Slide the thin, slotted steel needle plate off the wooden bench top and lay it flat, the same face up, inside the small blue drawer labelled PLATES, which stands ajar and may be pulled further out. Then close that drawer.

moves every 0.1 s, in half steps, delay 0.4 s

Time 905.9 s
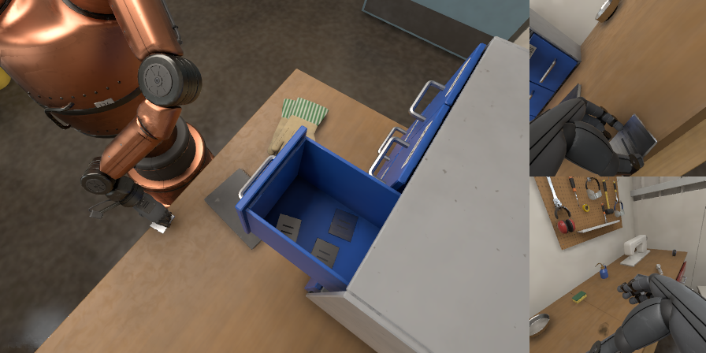C566 R375576270577556469461502408080t513490603i518589604m503590605r489590602e324492348 L426692297500600499412500547023t513486604i513438605m505464562r492466555e456600344

Lt501487498i502514497m500500497r500500498
Lt501486498i502515497r500500498
Lt501485497i502516496m500500498r500500498
L496502503t501483497i502517496m500499498r500499498
L487498510t501482496i502518495e493492491
L475496522e486486484
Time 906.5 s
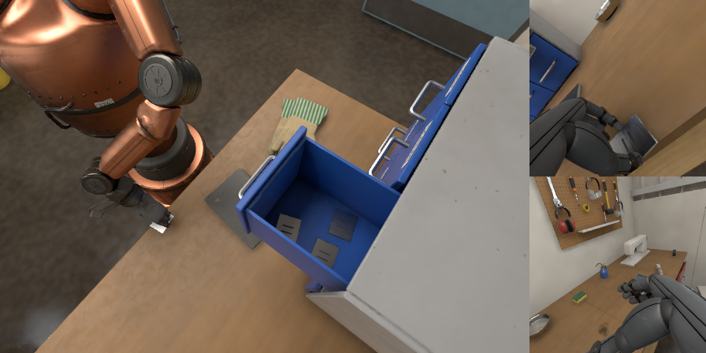C566 R375576270577556469461502408080t513490603i518589604m503590605r489590602e324492348 L426692297500600499412500547022t513486604i513439605m505463557r492466552e456600344

L462494532t502480495i502520494m500500499r500499498
L451492539
L449484540502498500500e473492482
L455468537502496498500e477480477
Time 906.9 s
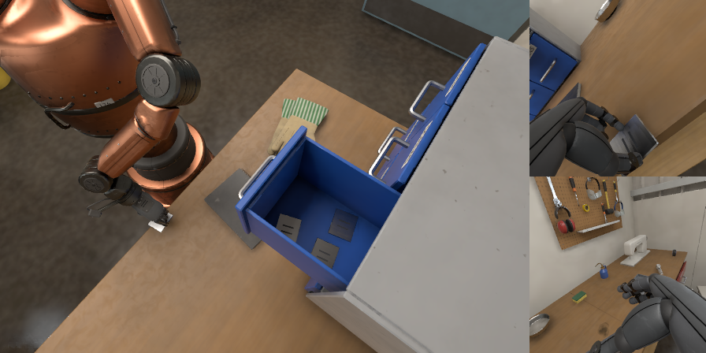C566 R375576270577556469461502408080t513490603i518589604m503590605r489590602e324492348 L424691299500600499412500547023t513486605i513439605m505463555r492465549e455600344

L477438523500490498500m500499499e497466478
L501412508500486500500e516438473
L528402500500492498500
L548406499499500496500
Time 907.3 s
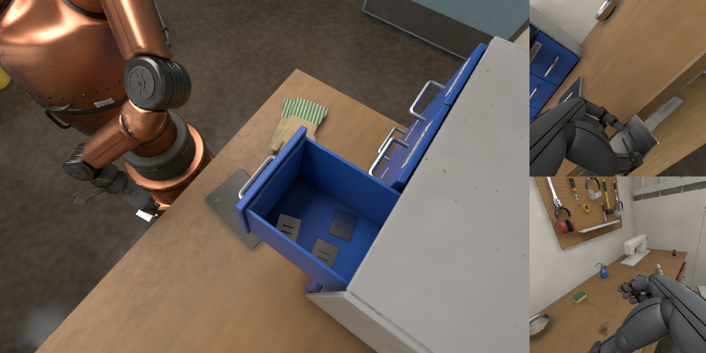C566 R375576270577556469461502408080t513490603i518589604m503590605r489590602e324492348 L414689306500600499411500546023t513486604i513439605m505463554r492464547e451599341

L561412500499506496500
L564414497499510496500
L564416499499510496500e564424521
L564416499499510494500e560428528
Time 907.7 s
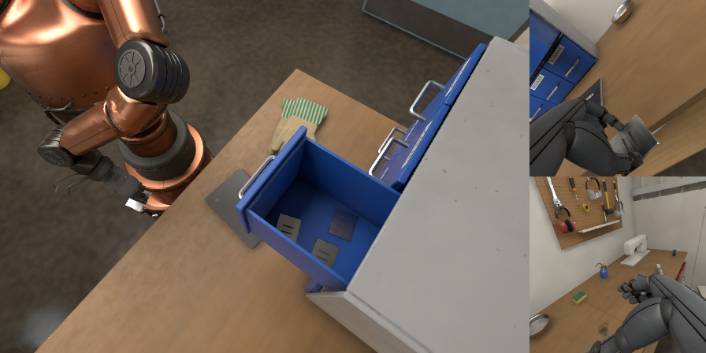C566 R375576270577556469461502408080t513490603i518589604m503590605r489590602e324492348 L416671308501600499409502540023t513486604i513439605m505462553r492464547e454587336

L566416499497510494500
L566418497497510496500
L568418496499512496500
L568420498499512494500e546416554
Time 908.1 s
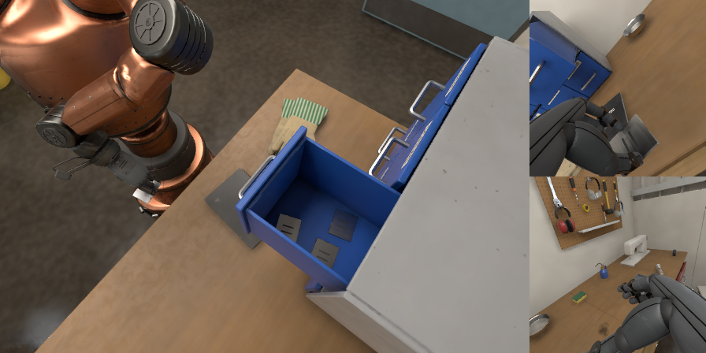C566 R375576270577556469461502408080t513490603i518589604m503590605r489590602e324492348 L430652308504600498411504546023t513486604i513439605m505462553r492464547e467570338

L568420498497510494500e541418561
L570422498497510496500e534416568
L570424498497512496500e526414573
L572424498497512494500e519416576
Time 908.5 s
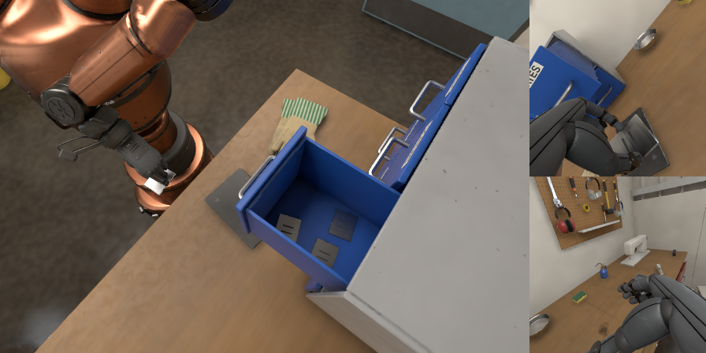C566 R375576270577556469461502408080t513490603i518589604m503590605r489590602e324492348 L445634307507600496416508554023t513486604i513439605m505462553r492464547e479552347

L572424496497512494500e511418579
L574426496497512494500e501422581
L576426497497512494500e493424582
L576426497497512496500e487430577
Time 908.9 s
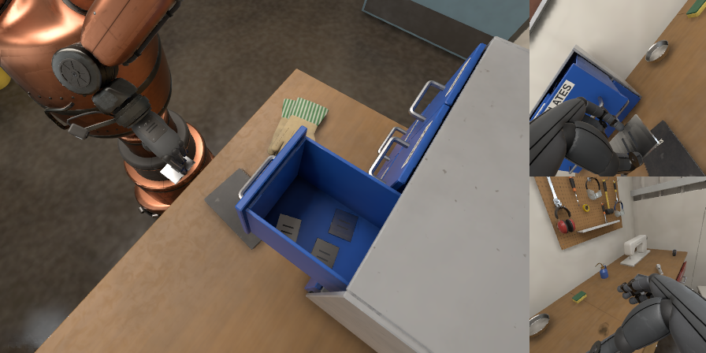C566 R375576270577556469461502408080t513490603i518589604m503590605r489590602e324492348 L460617306510599493421512560023t513486604i513439605m505462553r492464547e486533361

L578430495497512496500e480436570
L582434492499512496500e476446558
L587446484502508502500e481466539
L591460473507502507500e492488515
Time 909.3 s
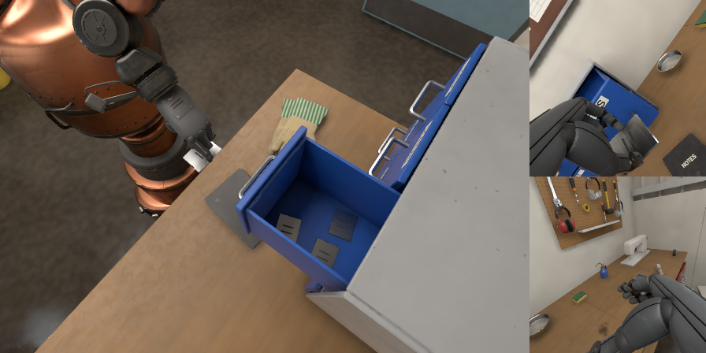C566 R375576270577556469461502408080t513490603i518589604m503590605r489590602e324492348 L477601306513599490427516567023t513486604i513439605m505462553r492464547e487516379

L598480462512496512500e510518488
L600494451516492516500e527544466
L599508446519490520500e537568448
L595514446519488522500e537586434
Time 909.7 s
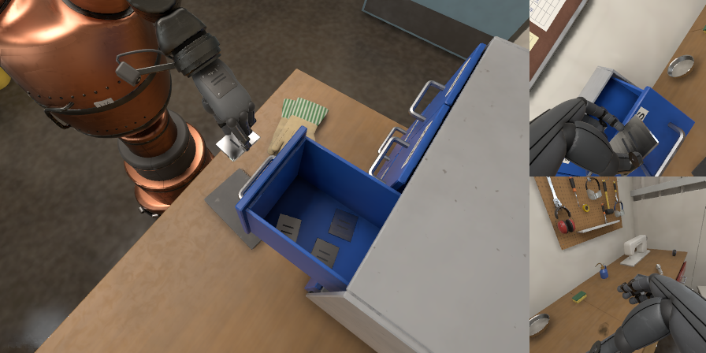C566 R375576270577556469461502408080t513490603i518589604m503590605r489590602e324492348 L495588304513599491432516572023t513486604i513439605m505462553r492464547e483505391

L584514452519488520500
L575510457516490516500
L564506465514492512500
L555506472512492510500
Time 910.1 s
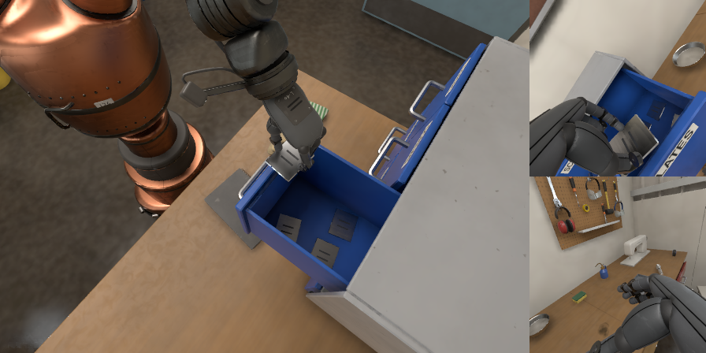C566 R375576270577556469461502408080t513490603i518589604m503590605r489590602e324492348 L516588294500600504427497568023t513486604i513439605m505462553r492464547e487513385

L540504480507494507500
hold
L506498499500498500500
L503496504
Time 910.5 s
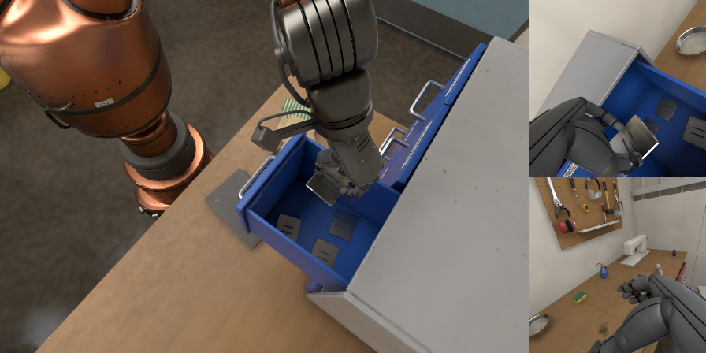C566 R375576270577556469461502408080t513490603i518589604m503590605r489590602e324492348 L531591287486598516424479561023t513486604i513439605m505462553r492464547e490531369

hold
hold
L495522505501498496500
L490546512501496494500
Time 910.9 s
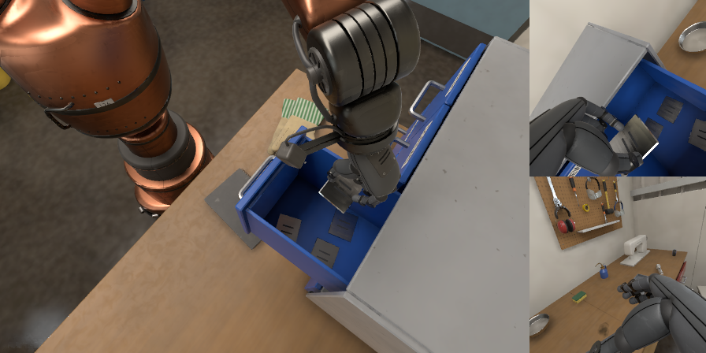C566 R375576270577556469461502408080t513490603i518589604m503590605r489590602e324492348 L534592285482597518423475559023t513486604i513439605m505462553r492464547e487538360

L488562514499496494500
L490566514499498494500
L495570511
L499570504500498498500
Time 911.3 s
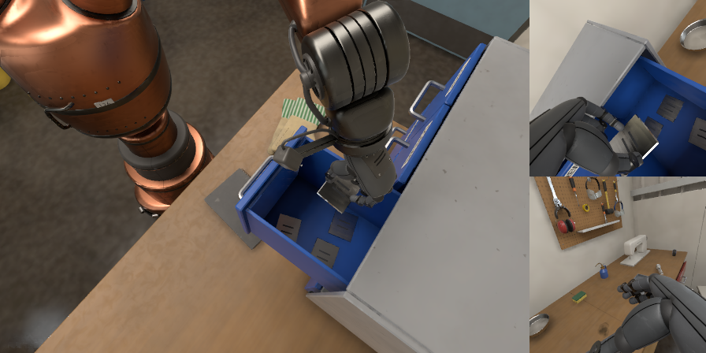C566 R375576270577556469461502408080t513490603i518589604m503590605r489590602e324492348 L533595286484597518422477558023t513486604i513439605m505462553r492464547e488538361

L501570504
L503570504
L505568503
L503564504
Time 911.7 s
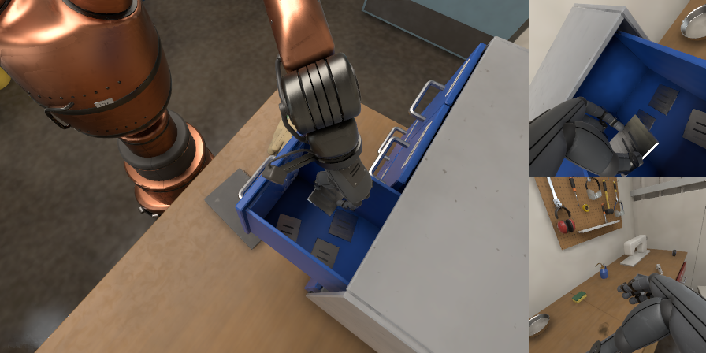C566 R375576270577556469461502408080t513490603i518589604m503590605r489590602e324492348 L532609288488598518420480557023t513486604i513439605m505462553r492464547e491540365

L501558504
L503552504
L502538502
L500524502
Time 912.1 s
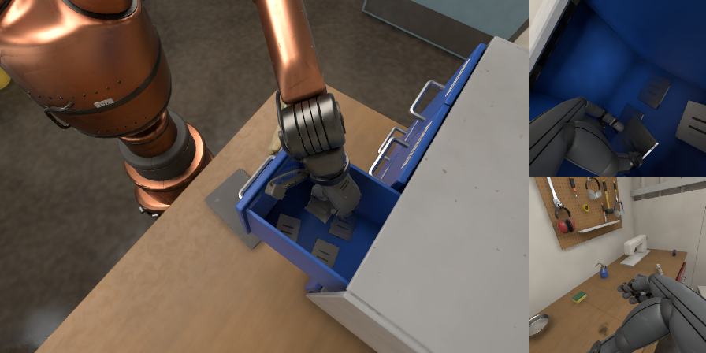C566 R375576270577556469461502408080t513490603i518589604m503590605r489590602e324492348 L533624289488598518420480556023t513486604i513439605m505462553r492464547e492548363

L500514502
L500512500
hold
hold
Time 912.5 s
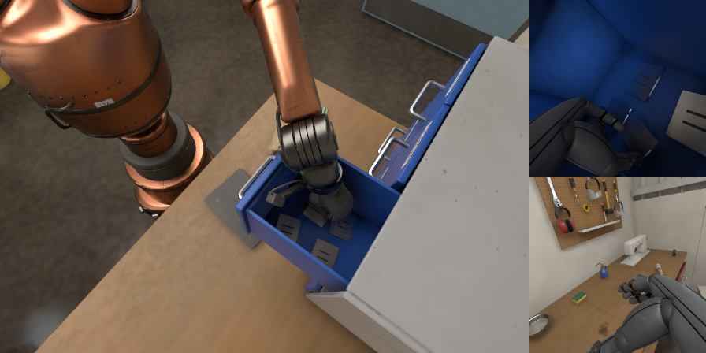C566 R375576270577556469461502408080t513490603i518589604m503590605r489590602e324492348 L533634289488598518420480556023t513486604i513439605m505462553r492464547e491555362

hold
Lt501482496i502518495m500501500
Lt500491498i500508498m500501504r500501503
Lt500501500i500497500m500502507r500501504
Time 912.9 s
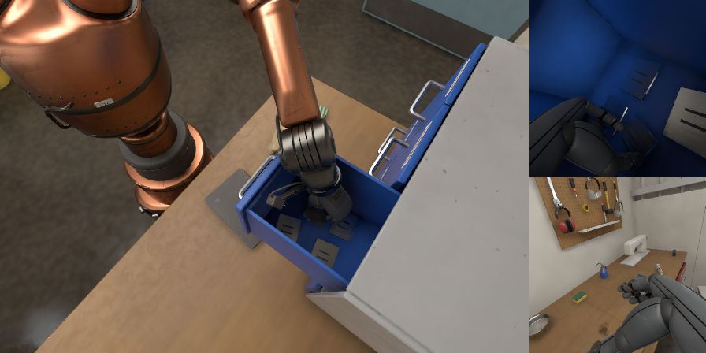C566 R375576270577556469461502408080t513490603i518589604m503590605r489590602e324492348 L533637289488598517420480556023t513486604i513439605m505462553r492464547e491556362

Lt500504500i499493500m500501506r500501505
Lt500505500i500492500m500500505r500501505
Lm500500504r500501504
Lt500502500i500498500
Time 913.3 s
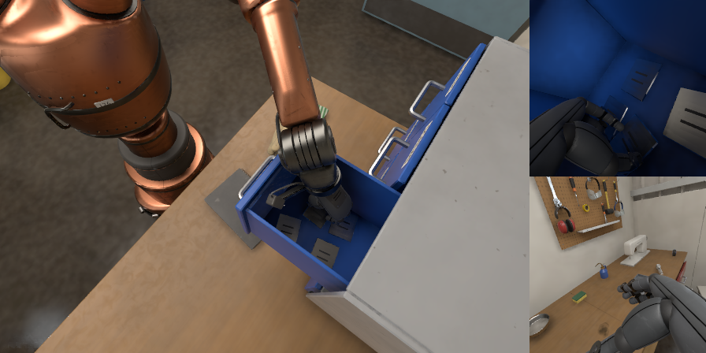C566 R375576270577556469461502408080t513490603i518589604m503590605r489590602e324492348 L533637289488598517420480556023t513486604i513439605m505463555r492465549e491556362

hold
L500486500r500500501
L498462500
L496432499500500502500
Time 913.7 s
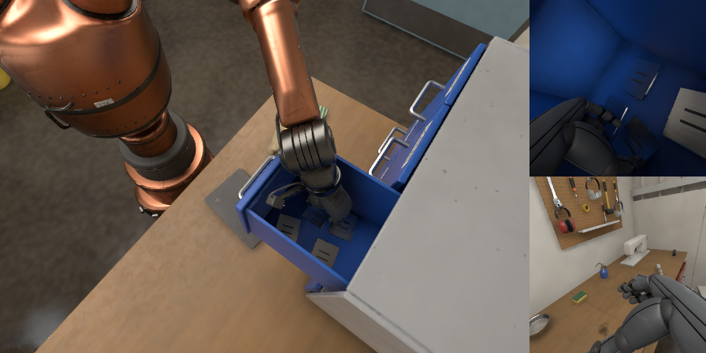C566 R375576270577556469461502408080t513490603i518589604m503590605r489590602e324492348 L533637289488598517420480556030t513490604i513431605m505464562r492466554e491556362

L494412499
L493400497
L495396495
L495398497t500495500i500505500
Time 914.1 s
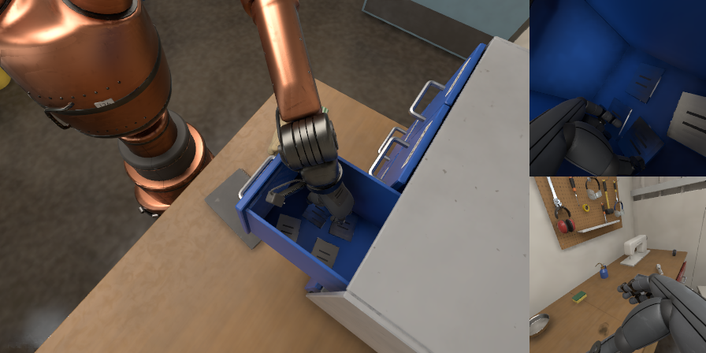C566 R375576270577556469461502408080t513490603i518589604m503590605r489590602e324492348 L533631289488598517420480556030t513490604i513431605m505464563r492466555e491554362

L493396497
L483404506497502496500t500495500i500505500
L466416519490502489500t500496500i500505500
L452440533485500482500t500496500i500505500
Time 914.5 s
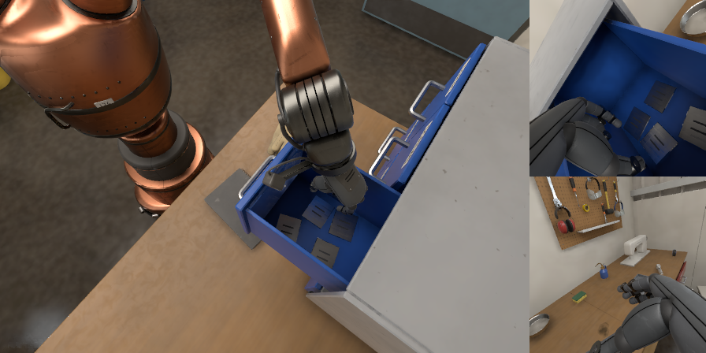C566 R375576270577556469461502408080t513490603i518589604m503590605r489590602e324492348 L532610288487598517420479556030t513490604i513431605m505464563r492466556e491542364

L439468541481500478500t500496500i500505500e488414570
L436488545477502477500t500496500i500505500e481424565
L434496546476502475500t500496500i500505500e471430553
L434498546476502475500t500496500i500505500e469442541
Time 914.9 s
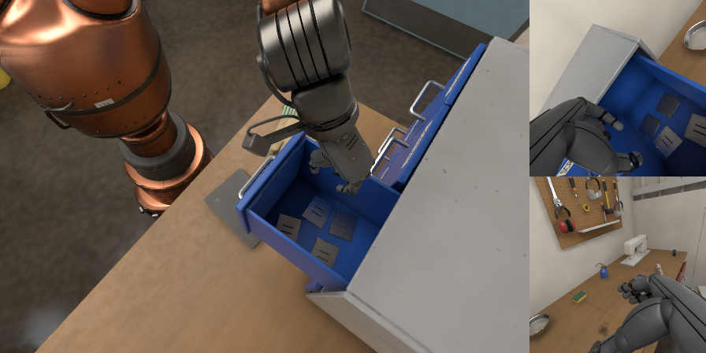C566 R375576270577556469461502408080t513490603i518589604m503590605r489590602e324492348 L527591290493599513419487558022t513485604i513438605m505464563r492466556e490528370

L435498543477502477500t500496500i500505500e476458532
L441504539479502477500t500496500i500505500e489478520
L450512533478502475500t499496500i500505500
L459520524476502473500t499496500i500505500
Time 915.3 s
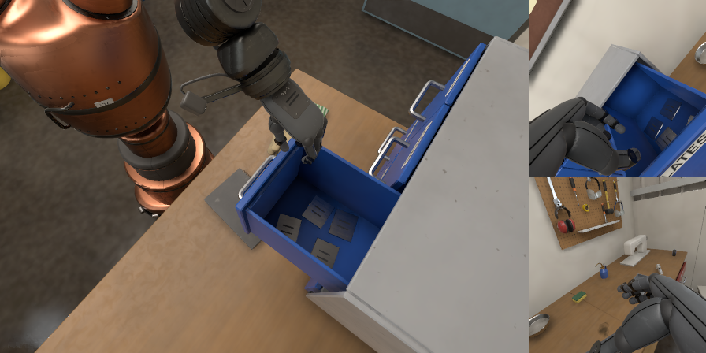C566 R375576270577556469461502408080t513490603i518589604m503590605r489590602e324492348 L514587298513599496420513559014t513480604i513444605m505464563r492466556e485511384

L466528517476500473500t499495500i500504500
L473536510476500473500t500495500
L480544505478502473500t500495500
L486552502478500471500t501497499i501504499
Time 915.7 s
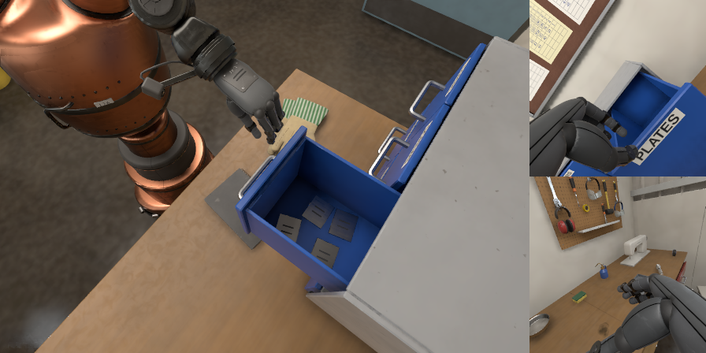C566 R375576270577556469461502408080t513490603i518589604m503590605r489590602e324491348 L502588305531593479426537556007t513476605i513449606m505464563r492466556e482505388

L490554499478500471500t501492497i502510497m500500498r500500498e533608451
L495558495478500473500t500499500i500500499m500500499r499500500
L501560492478500473500i499497501
L510554484483500478500m500500501r500500501
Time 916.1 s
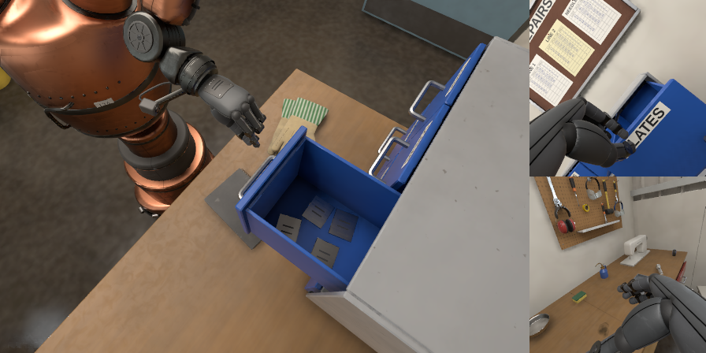C566 R375576270577556469461502408080t513490603i518589604m503590605r489590602e324492348 L498596306548580464437560548000t512470605i513452606m505464563r492466556e489518382

L521540479490500487500
L524522481495500495500
hold
hold
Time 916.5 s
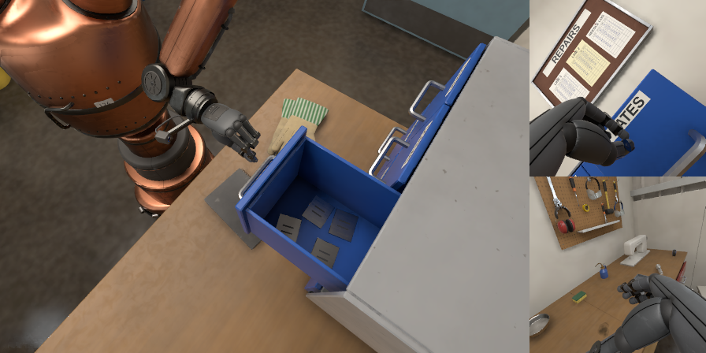C566 R375576270577556469461502408080t513490603i518589604m503590605r489590602e324492348 L497609305563562453451579537000t513469604i514454605m505464562r491466555e494541371

hold
L500500500
L507500495
L518500487
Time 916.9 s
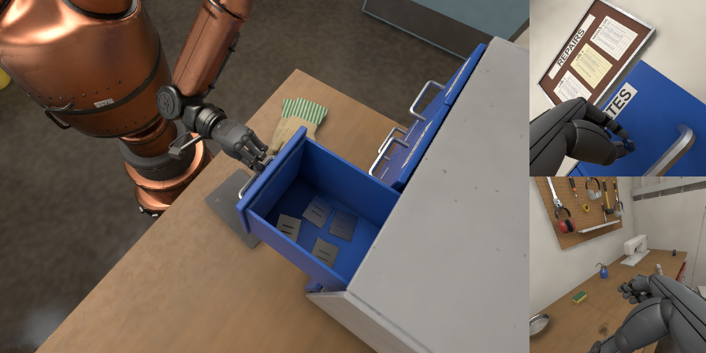C566 R375576270577556469461502408080t513490603i518589604m503590605r489590602e324492348 L501613302565558450454582535000t513469604i513453606m505464562r492466555e494548368

L529498480
L537498473
L547500463t500499500i499493502
L562504451i498487504
L571506444i497484505e499514496
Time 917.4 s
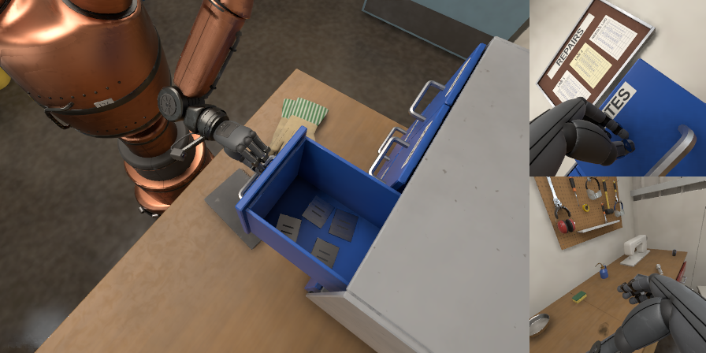C566 R375576270577556469461502408080t513490603i518589604m503590605r489590602e324492348 L502613300565558451454582535000t513469604i514453606m505464562r492466555e494548368

L571506442i497482505
L569504444i497481505
L569500446i497480505
L567500446i496479506
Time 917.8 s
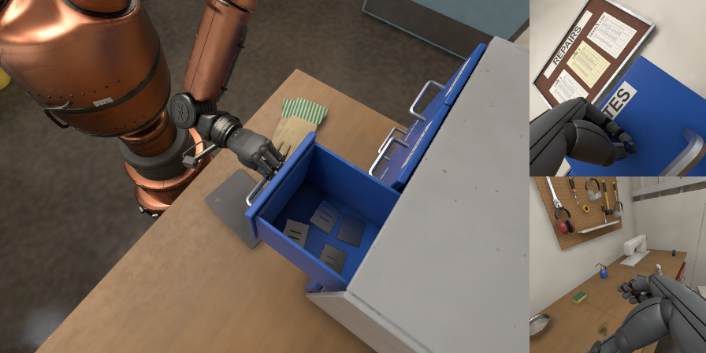C566 R374575271577556469461502408080t513490603i518589604m503590605r489590602e324492348 L510612295565558451454582535000t512472605i515464601m505464562r492466555e494547368

L567500446i496478506
L563498449i496477505
L554498456i496476504
L544496466498500498500i496475503
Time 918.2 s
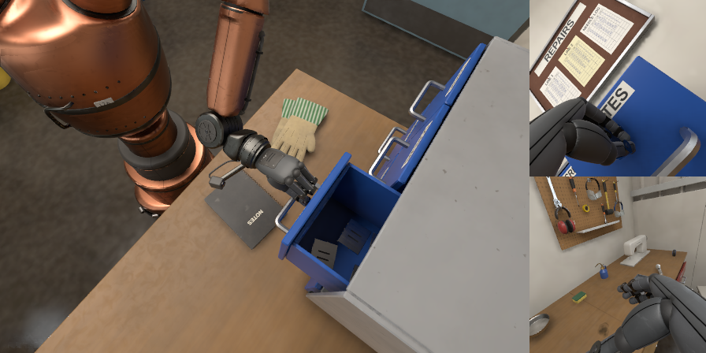C566 R375575270577556469461502408080t513490603i518589604m503590605r489590602e324492348 L524613285565558451454581536000t512470605i515460602m505464562r492466555e493550366

L533496473i496474503
L525494478i496473502
L518494483i496473502
L514496488i496473501
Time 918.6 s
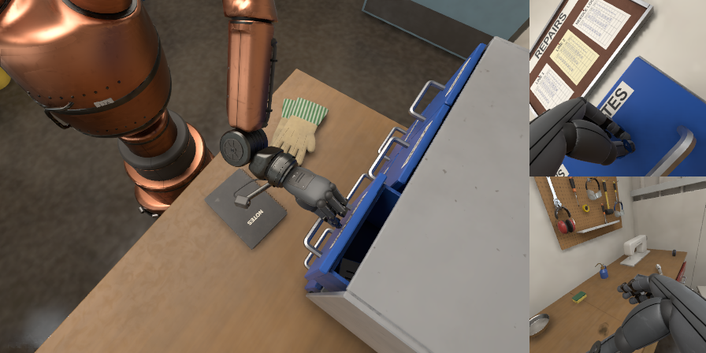C566 R375576270577556469461502408080t513490603i518589604m503590605r489590602e324492348 L535613276565559451454581536000t512469605i514458605m505464562r492466555e492554363

L515496490i497475501
L516496488i497476501
L518496485i497477501
L520498485i497477501
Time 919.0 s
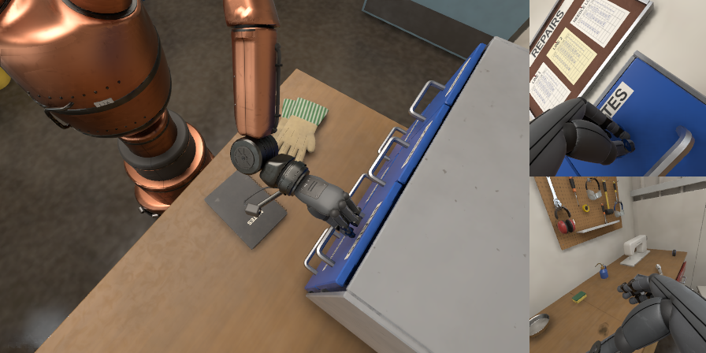C566 R375576270577556469461502408080t513490603i518589604m503590605r489590602e324492348 L539613273565558451454581536000t512469605i514456606m505464562r492466555e491556361

L520498483i497478501
L518502485i497478501
L514502488i497478503
Li497479504
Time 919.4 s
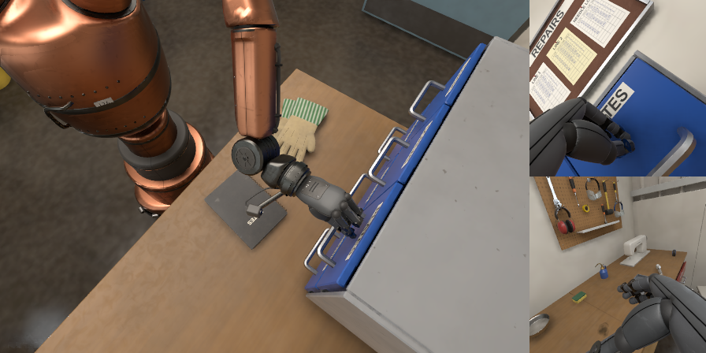C566 R375575271577556469461502408080t513490603i518589604m503590605r489590602e324492348 L540613272565558451454581536000t512469605i514458605m505464562r492466555e491556361

Li496478506
Li496477507
hold
L512500488i496476507
